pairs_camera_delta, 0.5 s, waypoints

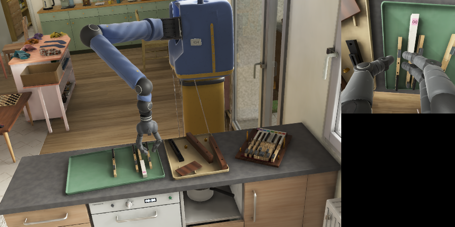R -113 192 1934, 6 89 44, -98 13 -12, 19, tips 0 -22 177, 15 20 178, -15 20 178. Base. Camera 1131, -8 -89 -45

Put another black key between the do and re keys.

position x=+2 y=+46 z=+20 rotation rx=+0.1 ry=+0.0 rz=+0.5 grip=+1 thumb thumb_x=+0 thumb_y=+1 thumb_z=+0 index index_x=+0 index_y=+0 index_z=+0 middle middle_x=+0 middle_y=+0 middle_z=+0 | base forward=+0 left=+0 turn_left=-0.1
